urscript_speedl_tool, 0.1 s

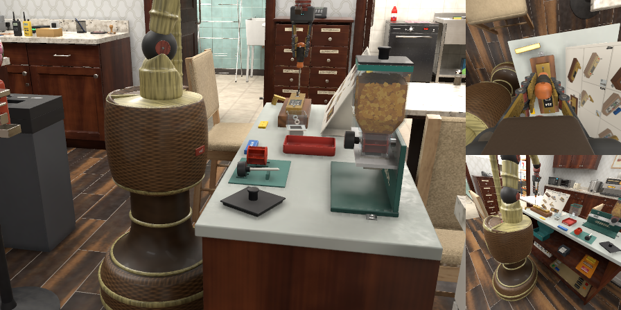R 277 236 1960, 0 100 0, 96 0 -29, 31. Base. Camera 1241, 0 33 94, 100 0 0

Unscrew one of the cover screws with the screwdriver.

speedl(in_tool([0.001, 0.005, 0.001, 0.00, -0.01, 2.13]), a=5)
rq_move(254)
set_base([0.000, 0.000, 0.00])
